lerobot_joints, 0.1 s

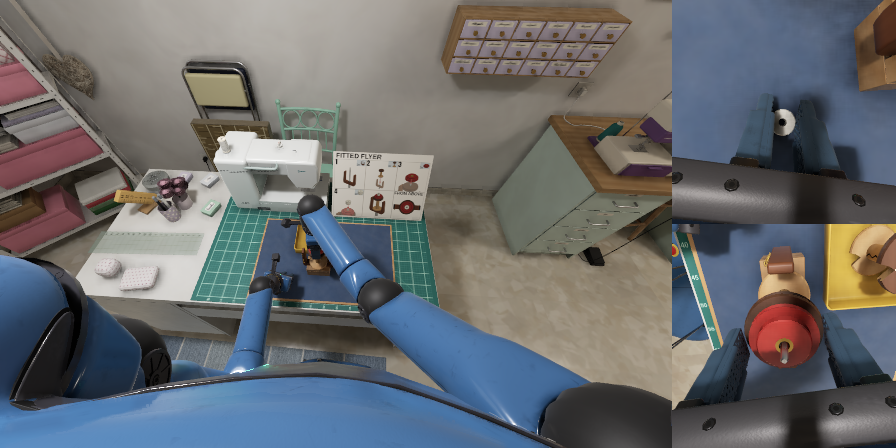R joints -38 36 55 0 -91 119, 519 132 198, 0 0 -100, 99 17 0, 66. L joints 12 -9 79 19 -40 147, 462 249 32, 54 -10 -84, -17 -98 0, 21. Torso joints 788. Base. Camera 101 9 977, 56 7 -83, 13 -99 0
{"right_j1.pos": -38.4, "right_j2.pos": 35.9, "right_j3.pos": 54.7, "right_j4.pos": 0.0, "right_j5.pos": -90.8, "right_j6.pos": 118.6, "right_grip.pos": 70, "left_j1.pos": 11.9, "left_j2.pos": -8.6, "left_j3.pos": 78.5, "left_j4.pos": 18.7, "left_j5.pos": -40.2, "left_j6.pos": 147.0, "left_grip.pos": 22, "t1.pos": 788.5, "forward.pos": 0.0, "left.pos": 0.0, "turn_left.pos": 0.0}

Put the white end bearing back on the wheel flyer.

{"right_j1.pos": -38.4, "right_j2.pos": 35.9, "right_j3.pos": 54.5, "right_j4.pos": 0.0, "right_j5.pos": -90.6, "right_j6.pos": 94.6, "right_grip.pos": 27, "left_j1.pos": 11.9, "left_j2.pos": -8.6, "left_j3.pos": 78.5, "left_j4.pos": 18.7, "left_j5.pos": -40.2, "left_j6.pos": 147.0, "left_grip.pos": 0, "t1.pos": 788.5, "forward.pos": -0.1, "left.pos": 0.0, "turn_left.pos": 0.0}
